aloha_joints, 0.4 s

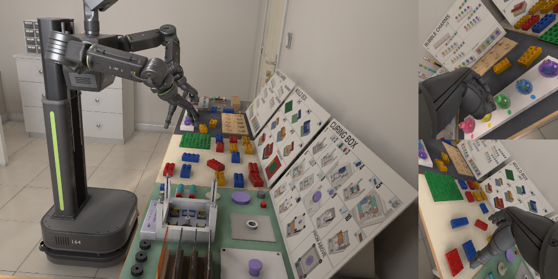R joints -35 108 23 80 132 -51 -44, 519 -485 167, 0 0 -100, 87 49 0, 81, tips 13 -10 103, 18 89 104, 3 90 105, -11 90 102, -24 88 86. L joints 109 28 -124 117 52 -65 106, 508 75 79, 3 0 -100, -100 -4 -3, 0, tips 15 -30 90, 16 -49 91, 6 -37 62, -8 -34 55, -18 -33 50. Torso joints 635. Base. Camera 624 -1489 515, 0 93 -36, 100 3 8
[1.910, 0.496, -2.159, 2.048, 0.904, -1.132, 1.842, 0.00, 0.015, -0.030, 0.090, 0.016, -0.049, 0.091, 0.006, -0.037, 0.062, -0.008, -0.034, 0.055, -0.018, -0.033, 0.050, -0.605, 1.880, 0.408, 1.389, 2.298, -0.887, -0.760, 1.00, 0.013, -0.010, 0.103, 0.018, 0.089, 0.104, 0.003, 0.090, 0.105, -0.011, 0.090, 0.102, -0.024, 0.088, 0.086, 0.635, 0.000, 0.000, 0.000]

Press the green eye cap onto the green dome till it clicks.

[1.888, 0.503, -2.169, 2.042, 0.872, -1.109, 1.840, 0.00, 0.015, -0.030, 0.090, 0.016, -0.049, 0.091, 0.006, -0.037, 0.062, -0.008, -0.034, 0.055, -0.018, -0.033, 0.050, -0.605, 1.880, 0.408, 1.389, 2.297, -0.887, -0.759, 1.00, 0.013, -0.010, 0.103, 0.018, 0.089, 0.104, 0.003, 0.090, 0.105, -0.011, 0.090, 0.102, -0.024, 0.088, 0.086, 0.635, 0.000, 0.000, 0.000]
